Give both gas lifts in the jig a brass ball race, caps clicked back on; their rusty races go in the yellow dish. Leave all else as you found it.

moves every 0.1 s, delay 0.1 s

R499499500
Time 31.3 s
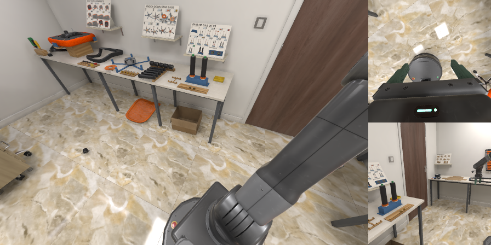C546 R644644315500600500568500426110e582521290

R499496500
R499490499e500491500
R499482499e501482500
R500478500e501478501
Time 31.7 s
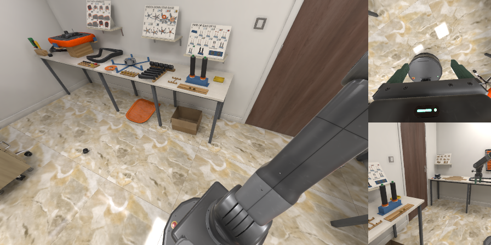C546 R644643315500600500568500426110e582521290

R499481500e502480501
R499487499e501486501
hold
hold
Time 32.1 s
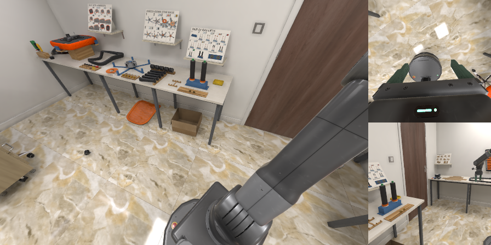C546 R644644315500600500568500426110e582522290

hold
hold
hold
B501501500
B503504500
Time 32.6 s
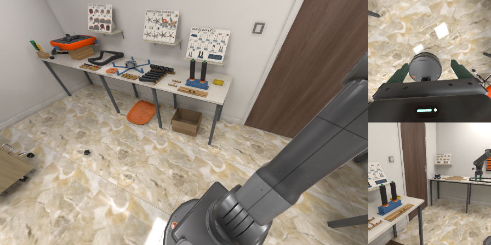C546 R644644315500600500568500426110e582521290

B507509500
B511515500
B515520500
B519525500
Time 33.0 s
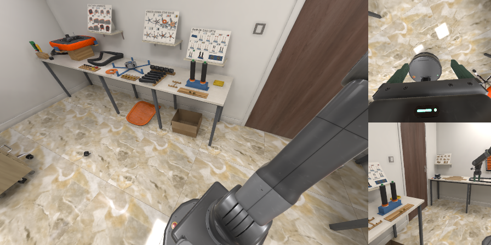C546 R644644315500600500568500426110e582521290

B523530500
B527535500
B530539500
B533543500
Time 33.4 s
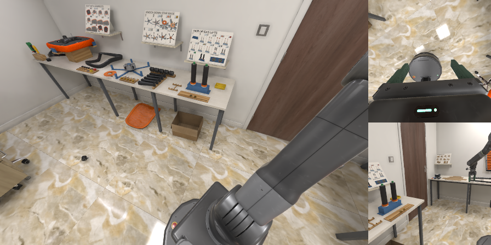C546 R644644315500600500568500426110e582521287

B535546500
B537549500
B539552500
B541554500
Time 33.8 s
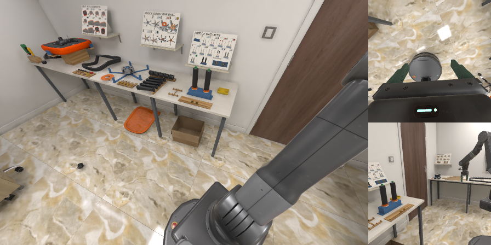C546 R644644315500600500568500426110e582521290

B543555500
B543556500
B544557500
B544557501
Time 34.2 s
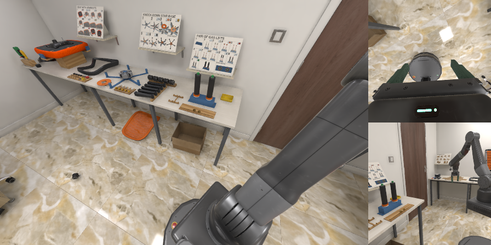C546 R644644315500600500568500426110e582521286

B543557501
B542556500
B542554500
B540552500
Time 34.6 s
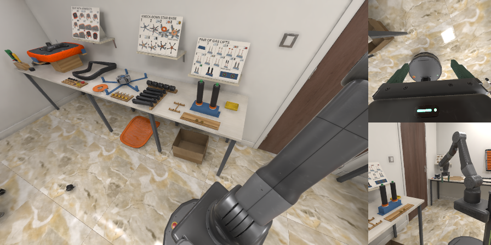C546 R644644315500600500568500426110e582521290

B538550500
B536547500
B533544500
B530540500
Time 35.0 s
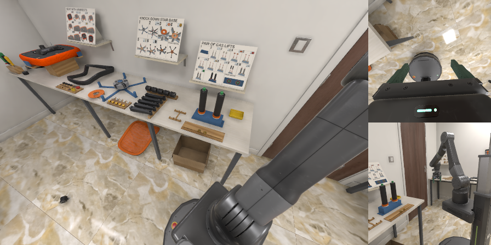C546 R644644315500600500568500426110e582521290

B527536500
B524531500
B520526500
B517521500
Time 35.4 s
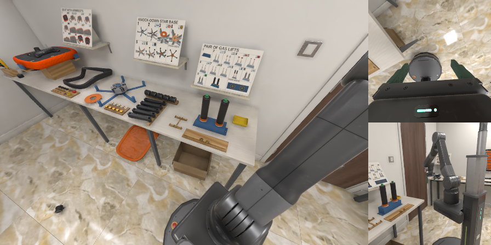C546 R644644315500600500568500426110e582521289

B513516500
B508511500
B504506500
hold
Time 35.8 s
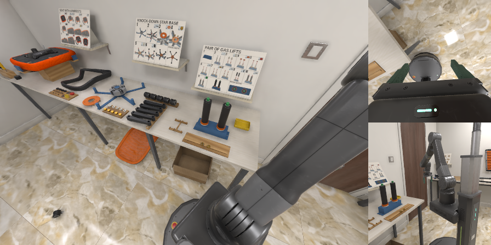C546 R644644315500600500568500426110e582521290

hold
hold
hold
R499498500
R499492499
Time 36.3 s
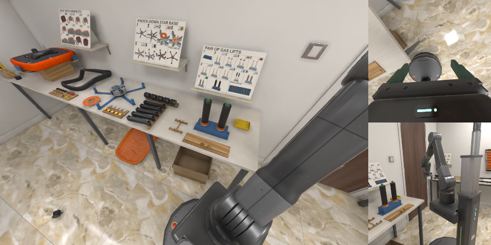C546 R644644315500600500568500426110e582521290

R499484500
R498470501
R495458503
R490452507
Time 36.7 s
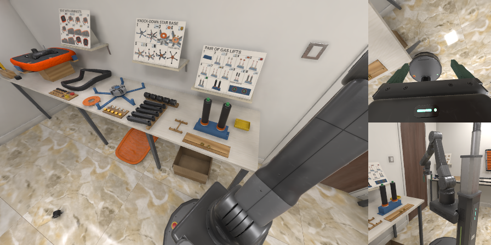C546 R644634315500600500568500426110e575518286

R485452513
R478456521
R472462526500499500460
R468471531500496500460
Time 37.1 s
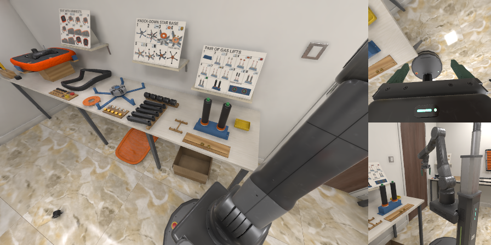C546 R637614323500600500568500426110e563514280

R465480534500492501460
R462487537500491501460
R461492538500492500460
R461496538501494500470
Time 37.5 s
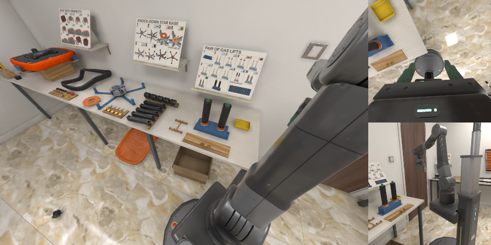C546 R621606338500600499575499434070e557513281

R461499538501495501500
R461500538500494501500
R461501538500494500500
R461501538501495500500
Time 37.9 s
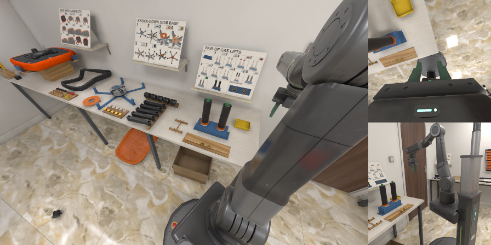C546 R604605355500600499581499441040e554514285

R462500538501495501500
R462500537501494501500
R462500537501494500500
R461500538500495500500
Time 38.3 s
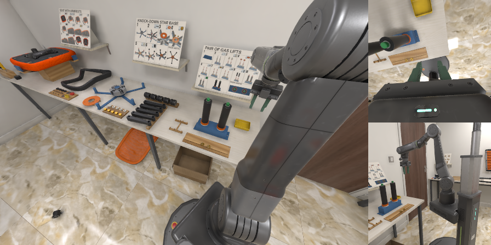C546 R587606372500600500586500448040e551516293

R461500538500495501500
R464500535501495501500
R468499531501495500500
R476499523501496500500
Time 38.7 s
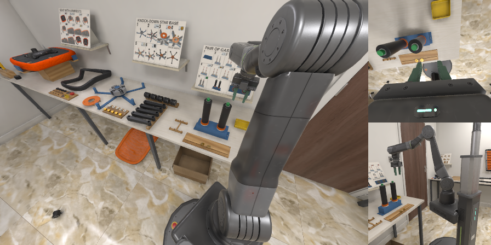C546 R571606388500600500589500455040e548519304

R485500514
R494499505
R499499500
hold
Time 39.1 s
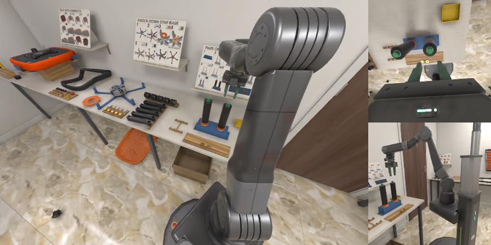C546 R565606394500600500590500457040e546520307

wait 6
R501498497
hold
hold
hold
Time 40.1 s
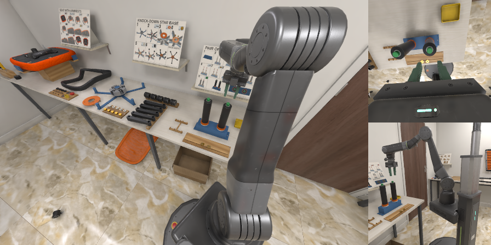C546 R566606393500600500590500457040e546520306

R501505501
R503511503
R506520507
R508527510
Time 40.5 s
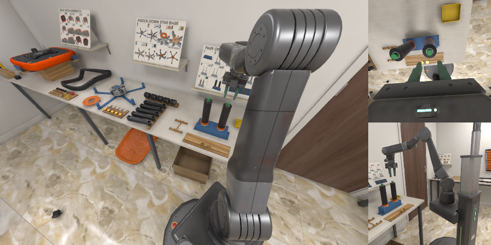C546 R567611395500600500590500457040e547522310

R506528507
R503523503
R501515500
R500511499500499500468
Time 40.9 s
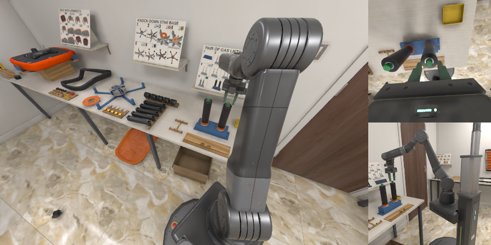C546 R569621398500600500590500457040e548525315

R500506498
R500502499500500500500
R500499499
hold
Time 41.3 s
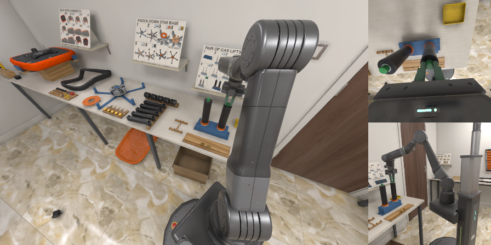C546 R569623398500600500591500458019e548525316

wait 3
R503499497
R505498496
R505496496
R504493497
